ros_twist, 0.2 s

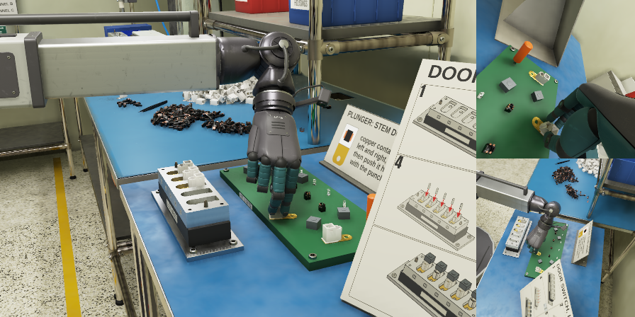R 712 -158 38, -14 4 -99, -28 -96 0, 12, tips 15 34 122, 24 62 123, 6 60 123, -9 31 79, -18 32 70. Base. Camera 420 -818 368, 31 89 -34, 94 -34 -4

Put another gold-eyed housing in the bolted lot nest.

twist: {linear: {x: 0.000, y: 0.000, z: 0.000}, angular: {x: 0.00, y: 0.00, z: 0.00}}
gripper: {position: 0.000}
thumb: {thumb_x: 0.001, thumb_y: 0.026, thumb_z: -0.018}
index: {index_x: -0.005, index_y: -0.007, index_z: -0.004}
middle: {middle_x: 0.000, middle_y: -0.015, middle_z: -0.009}
ring: {ring_x: 0.001, ring_y: -0.004, ring_z: -0.012}
little: {little_x: 0.004, little_y: -0.006, little_z: -0.018}
cmd_vel: {linear: {x: 0.000, y: 0.000}, angular: {z: 0.00}}
